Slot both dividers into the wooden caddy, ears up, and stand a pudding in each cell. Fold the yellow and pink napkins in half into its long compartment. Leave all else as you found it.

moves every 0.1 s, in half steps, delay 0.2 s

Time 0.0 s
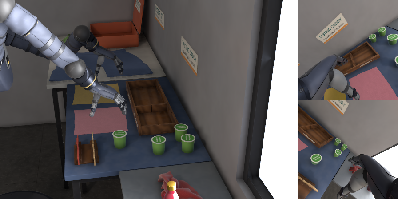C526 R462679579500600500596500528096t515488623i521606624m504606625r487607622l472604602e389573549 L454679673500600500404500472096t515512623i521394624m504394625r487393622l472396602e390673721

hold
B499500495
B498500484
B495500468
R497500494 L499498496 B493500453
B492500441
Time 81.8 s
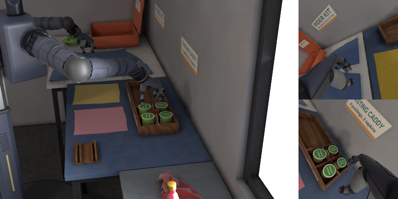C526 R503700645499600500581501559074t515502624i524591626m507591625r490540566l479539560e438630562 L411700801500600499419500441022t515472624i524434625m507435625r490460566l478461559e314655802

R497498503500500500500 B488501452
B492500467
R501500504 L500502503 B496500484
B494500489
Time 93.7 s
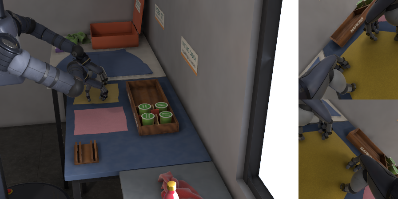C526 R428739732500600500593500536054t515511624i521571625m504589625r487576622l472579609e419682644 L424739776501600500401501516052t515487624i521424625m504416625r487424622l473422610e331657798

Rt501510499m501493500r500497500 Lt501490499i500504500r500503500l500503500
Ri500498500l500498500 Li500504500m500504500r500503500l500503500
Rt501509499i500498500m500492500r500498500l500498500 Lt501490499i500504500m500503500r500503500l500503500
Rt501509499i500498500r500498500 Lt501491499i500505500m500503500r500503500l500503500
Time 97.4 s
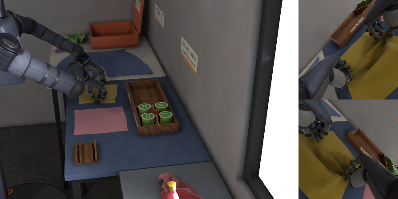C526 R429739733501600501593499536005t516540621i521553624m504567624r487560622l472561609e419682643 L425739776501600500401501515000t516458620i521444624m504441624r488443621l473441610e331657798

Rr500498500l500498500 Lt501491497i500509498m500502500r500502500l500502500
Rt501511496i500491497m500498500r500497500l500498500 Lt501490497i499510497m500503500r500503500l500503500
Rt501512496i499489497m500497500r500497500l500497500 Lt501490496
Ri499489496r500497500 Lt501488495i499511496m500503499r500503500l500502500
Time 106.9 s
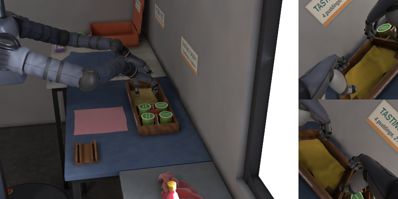C526 R494717702511599505590488542070t515504625i521590626m504589626r487589622l473589609e439661613 L486717745511599499401511509070t515496624i521410625m504412626r487413623l472407608e381669775

R423502433499500507500e487502424 L426502433501500507500
R423500433499500507500e484498426 L427500431500500506500
R424500431496500507500 L426500430500502506500
R424502431 L426500433499502507500
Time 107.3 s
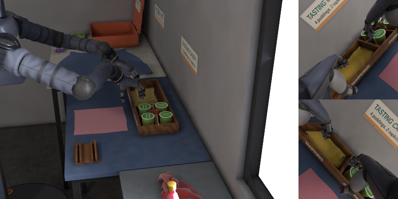C526 R477717686507600504591492541074t515502625i521591626m504591626r487592621l473590609e437662594 L470717730508600500401508509074t515498624i521409625m504408626r487408622l472406608e375672778

R424502434497500506500 L426500433499500507500
R424502434496500507500 L426504433501500507500
R428508436497500506500e471494442 L430510434
R433518440497500506500e469496446 L435516440500502506500
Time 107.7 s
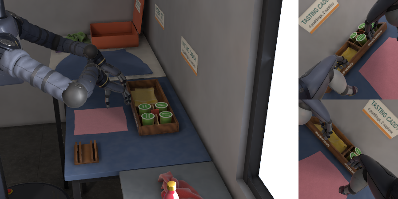C526 R460717671504600502591496541074t515502625i521591626m504591626r487592621l473590609e432662579 L453717715504600499401504509074t515498624i521409625m504408626r487408622l472406608e372676777

R449530454e472506463 L451530456
R466544471e478514477 L468542470500500503500
R482552484 L482552484
R492554491 L493554493
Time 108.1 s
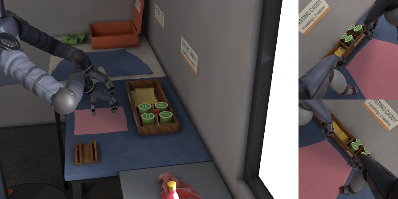C526 R446721658501600500591499541074t515502625i521591626m504591626r487592621l473590609e425662567 L439721702501600500401501510074t515498624i521409625m504408626r487408622l472406608e371682773

R497544497 L497544497
R499530499 L499530499
R500516500 L500516500
hold
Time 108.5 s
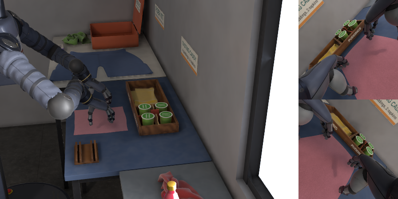C526 R443732656500600500591500541074t515502625i521591626m504591626r487592621l473590609e422666566 L437732699500600500400500510074t515498624i521409625m504408626r487408622l472406608e368687770

hold
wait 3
R499498501
hold
R501498501
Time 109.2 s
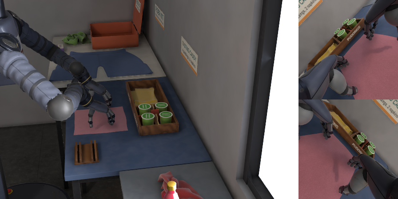C526 R443734656501600500591500541074t515502625i521591626m504591626r487592621l473590609e422667566 L437734699500600500401500510074t515498624i521409625m504408626r487408622l472406608e368688770

hold
hold
R500506500 L500504500
R499514501499502501500 L499512501e500496503
R499518501 L500516503e500498503
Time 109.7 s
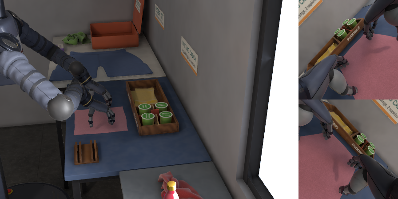C526 R444734656501600500591500541074t515502625i521591626m504591626r487592621l473590609e422667566 L437734699500600500401500510074t515498624i521409625m504408626r487408622l472406608e368688770

R499518501 L501518504
R500518500501500501500 L500518503
R500516500 L500512500500502500500
L500506500
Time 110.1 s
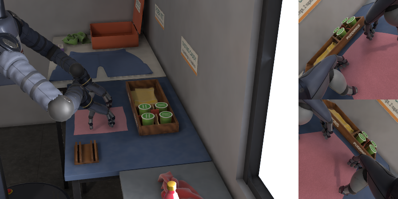C526 R443737656500600499591500541074t515502625i521591626m504591626r487592621l473590609e422669567 L437737700500600500401500510074t515498624i521409625m504408626r487408622l472406608e367688770

hold
hold
Rm501501500 L500502500
R500504500 L500504500m500500499
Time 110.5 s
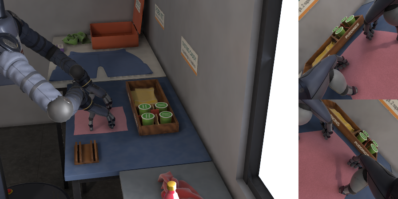C526 R443739656500600500591500541074t515502625i521591626m503591625r487592621l473590609e421670567 L437739700500600500401500511074t515498624i521409625m504408626r487408622l472406608e367688770

R500506500 L500508500
L500510500
R499508501 L500510500
Lm501501501
Li500499500
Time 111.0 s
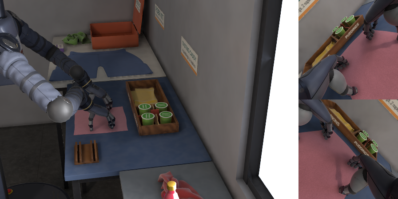C526 R443739656500600500591500540074t515502625i521591626m504591625r487592621l473590609e421670567 L437739700500600500401500511074t515498624i521409625m504408624r487408622l472406608e367688770

R500508500
Rm501501501 Lm501500501
Rt501501500
hold
Rt500503500i500497500m501496501r500495500l499497500 Lt500494500i500505500m500505501r500504500l500504501
Rt500512500i500489500m500488501r500487500l499489500 Lt500486500i500513500m500512500r500512500l500511502
Ri500489500 Li500513500r500512500l500511501
Rt500512500i500489500m501500500r500488500l500494499 Lt500487500i500512500m500500501r500512500l500512500
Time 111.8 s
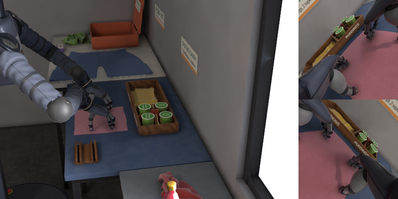C526 R444739656500600500591500540073t515502624i521589626m504591625r487589621l473586610e421670568 L437739700501600500401501511071t515497624i521412625m504410625r487411622l472410609e367688770

Rt500511500i500488500m500501500r500488500l500492499 Lt500501500i500512500m500497500r500512500l500511500
Rt500511500i500488500r500488500l500491500 Li500512500r500512500l500511500
R499510499t501511500i500497500r500495500l500496500 Lt501498500i500502500m500502500r500498500l500497500
Rt501511500i500500499r500497500l500497500 Lt501491500i500502499m500505500
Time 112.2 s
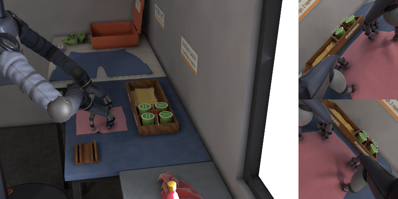C526 R444739657500600500591500541056t514513625i521578626m504590625r487572621l473574609e421670568 L437739700501600500401501511059t515491624i521422626m504412625r487428622l472426609e367688770

Rt501501500i500495499r500507500l500506500 Lt501486500i500504499m500506500
Rt501504499i500492499m501497500 Lt501487499i500507499l500499500
Rt501508498i500490499m501494500r500505500l500505500 Lt501488499m500505500r500501500l500501500
Rt501510498i500492499 Lt501488499i500504500m500506500r500503500l500503500
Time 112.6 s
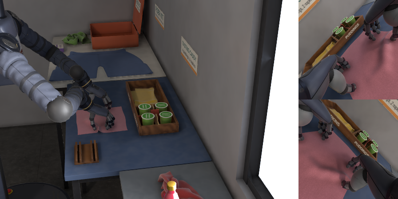C526 R443739657500600500591500541050t514519625i521576626m503591626r487569622l472572609e421670567 L437739700501600500401501511055t514489624i521423625m504414625r487424622l472421609e367688770

Rr500499500l500499500 Li500504500m500507500l500503500
Rt501506499i500493499m500494500r500498500l500498500 Lt501491499m500507500r500503500l500503500
Rr500497500l500497500 Lt501492499i500504499m500507500r500503500l500503500
Rt500503500i500494499 Lt501493499i500505499m500508499r500503500l500503500
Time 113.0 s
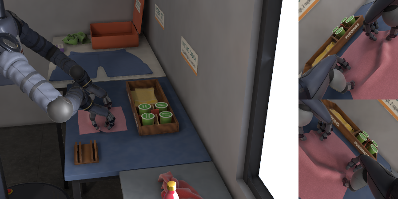C526 R444739657501600500591499541036t515527623i521569625m504588625r487574622l472576609e421670568 L437739700501600500401501511043t515480624i521429625m504416625r487426622l472424609e367688770

R494512497t500502500i500494499m500494500r500498500l500498500 Lt500495499r500503500l500503500
Rt500502500i500494499 Li500503500m500508500
Rt500502500i500494499m500494500r500498500l500498500 Lt500496500m500507500r500502500l500502500
Ri500494499 Lt500497500i500502500r500502500
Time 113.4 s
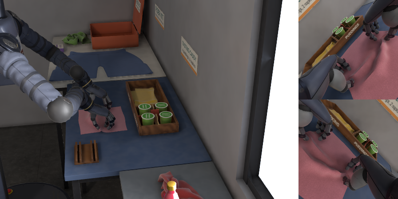C526 R444739657501600501591499541031t516531623i521566625m504586625r487571621l472573609e421670568 L437739700501600500401501511033t515474623i521434624m504418625r487430622l472428609e367688770

Rt500502500i500494499m500494500r500498500l500498500 L494512503t500497500i500502500m500507500r500502500l500502500
Ri500493499 L494512503i500502500m500508500r500502500l501503500
Rt500502500m500494500 Li500502500r500502500
Ri500493499r500498500l500498500 Lt500497500i500502500r500502500
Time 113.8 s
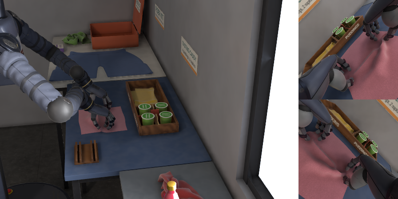C526 R444739657501600501591499541028t516532623i521565625m504585625r487569621l472571609e421670568 L437739700501600500401501511029t516471623i521436624m504419625r487432622l472430609e367688770

Rt500502499i500493498m500494499 Li500502500m500509500r500502500l500501500
Rt500502499i500492498r500498500l500498500 Lt500497500l500502500
Rt500502499r500498500l500498500 Lt500497499i500502499m500510499r500502500
Rm500499500 Li500502500r500502500l500502500
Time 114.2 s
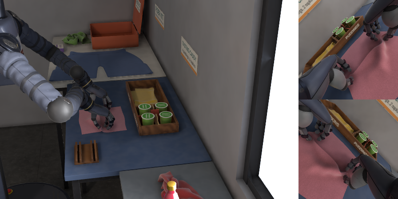C526 R444739657501600501591499540022t516535622i521564625m504579625r487567621l472569609e421670568 L438739700502600500401502511023t516468623i521439624m504421625r487435622l473432609e367688770

Li500502500m500510499l500502500
hold
Rm500499500 Lt500499500r500501500
R492510497t500506499i499489498m500498500 L493510501t500494499i500503499m500511499
R492506497t501511497i499486497m500496500 L493506501t501489496i500506498m500512498
R493504496497500503500i499486496r500499500l500499500 L493504501t501490496i500506498m500512498r500501500l500501500
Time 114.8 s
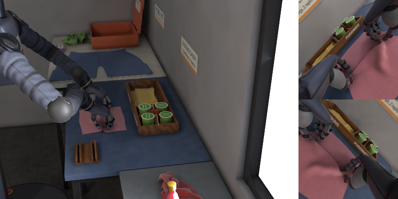C526 R444739657501600501592499540020t516536622i521564625m504577624r487565621l472567609e421670567 L438739700502600500401502511018t516465622i521441624m504422625r487437622l473435609e367688770

R497502497t500508497i500489496m500496499r500497500l500497500 Lt501492498i500505499m500509499r500502500l500503500
Ri500491497 Li499506499m500505500r500503500
Rt500508497 Lt501494498r500503500l500503500
Rm500498500r500498500l501498500 Lt501492497i499508497m500504499r500504500l500503500
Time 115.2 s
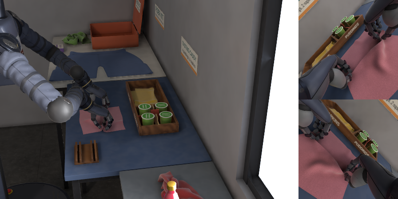C526 R443739657500600500591500540007t517542620i521556624m504572624r487563621l472566609e421670567 L437739700500600500401500511002t516457620i521444624m504435624r487439622l473437609e366688770

Ri499490497 Li500509497l500503500
Rt500509497m500498500l500498500
Rm500498500r500499500 Lt501492497i500509497m500503500r500502500l500502500
Rt501510496i500489496r500498500l500498500 Lt501492497i499509497
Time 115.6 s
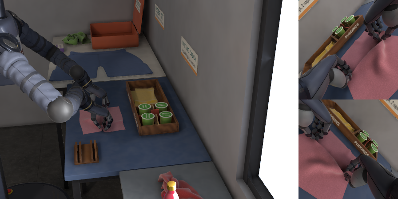C526 R443739656500600500592500540006t516542621i521556625m504570624r487561621l473563609e421670568 L437739700500600500401500511000t516456620i521445624m504438623r487443622l472441609e367688770

Rt501511496m500498500 L500502500i499508497m500502500r500502500l500502500
Lt502494498i499508497m500502500
Ri499489496r500499500l500499500 Lt503493498i500509497r500502500l500502500
Rt501511496i498488496m500499500r500499500l500499500 Lm500502500
Rt501512496 Lt501507505i500502501m500502502r500505500l500506500
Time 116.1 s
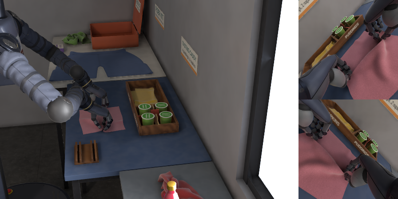C526 R443739656500600500592500540004t516543621i522555625m504567624r487559621l473561609e421670568 L437739700500600500401500511000t514453619i520447624m504442623r487445622l472444609e367688770

Rr500499500l500499500 Lt501507505i500502501r500505500
Rt502513495i500487495m500499500r500498500l500499500 Lt501504503i500503500m500503501r500506500l501505500
R501500499i500486495m500498500l500498500 L500502500t501497501i500505499m500505500
R501494499t502513495 L500494500m500505500
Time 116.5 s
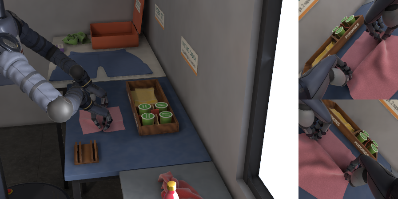C526 R443739657500600500591500540003t515542622i520555626m504566624r487558621l472560609e421670568 L437739700500600500401500511000t514458623i521448625m504443625r487450622l472448610e367688770

R500484500r500499500 L500484500t501496500m500505500
R500476500t501514494i498486495m500499500r500499500l500499500 L501476501t501495500m500506500
R500472500 L500472500t502495498m500501499
R500472500t502515494r500499500l500499500 L501472499t503486495i499509497m501503498
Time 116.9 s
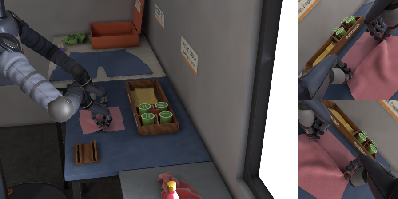C526 R443737656500600500592501540002t516543622i522554626m504565624r487556621l472558609e421669567 L437737700500600500401500511000t513458625i522449626m504449626r487453622l473451610e367688770

R500478500i498486494m500499500r500499500 L501478499t503477491i498514494m501507496
Ri498485494l500499500 L500488500t502495498i499503499m500502499r500496500l500497500
Rm500498500r500499500 Lt502498499l500496500
R499500501 L500500500t502499499i499502499m500501499
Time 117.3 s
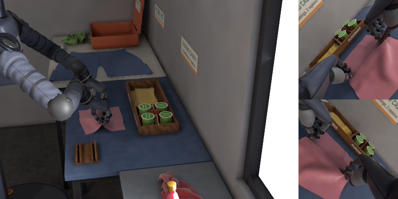C526 R444731656500600500592500540001t515543622i521554626m504564624r487555621l472557609e422667566 L437732700500600500401500511000t513455624i522450626m504449626r487453622l473451610e368686771

Rr500499500l500499500 Lt502496498i499504498
R500500500t503516494 L500500500t502490497i499506498m501503499
Ri499484494 Lt503483493i499510496m501505498
Lt503484494i499510496
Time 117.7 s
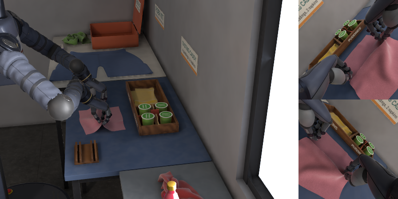C526 R443731656500600500592501540001t515543622i521554626m504564624r487554621l472556609e422667566 L437731700500600500401500511000t514457624i521449626m504449625r487450622l473447610e368686771

Rt502516493m500498499r500499500 Lt503490496i499507497m500503498
Ri496484494l500499500 Lt503489496i499508497m500504498
Lt503488496
Lt503486495i499509497
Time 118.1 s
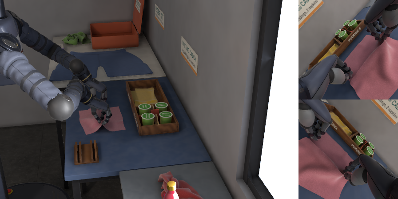C526 R444731656500600500591501540000t515543623i524554627m504564624r487553621l472556609e422667566 L437731700500600500401500511000t513455624i521448626m504449625r487450622l473447610e368686771

Rt504517493i499483493m500497499r500499500 Lt503489496i499508497
Lt502493498i500506498m501503499
Lt502495498m501502499
Lt502493498
Lt502493497m500503498
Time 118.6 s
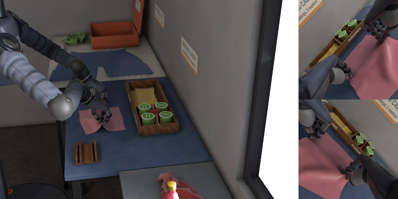C526 R444731656500600500591501540000t514543623i522554627m504563624r487552621l472555609e422667566 L437731700500600500401500511000t513455624i521448626m504449626r487450622l473447610e368686771

Lt502491496i499507497
hold
Lt503486495i498509496m500504498
Lt503482493i498511496m501505498
hold
Lt503488495i499509496m501504498
Lt502494497i499506497m500503498
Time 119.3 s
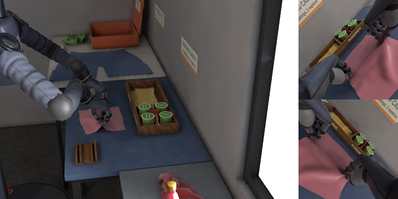C526 R444731656500600500591501540000t514543623i522554627m504563624r487552621l472555609e422667566 L437731700500600500401500511000t513454623i521448626m504449626r487450622l473447610e368686771

Lt503492497i499507497m500504498
Lt504483493i499511495m500506497
Lt504480492i499513495m500507497
Lt504482492i498512495m500506497
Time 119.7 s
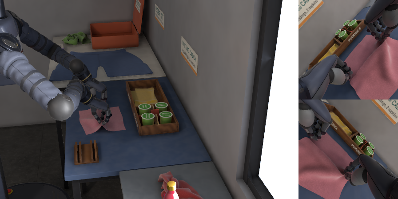C526 R444731656500600500591501540000t514543623i522554627m504563624r487552621l472555609e422667566 L437731700500600500401500511000t513455623i521448626m504449625r487450622l473447610e368686771

Lt503487494i497510496m501505497
Lt503491497i498508497m501504498
Lt504489496i499509497m501505498
Lt504487495i499510496
Lt503491497i499508497m500504498
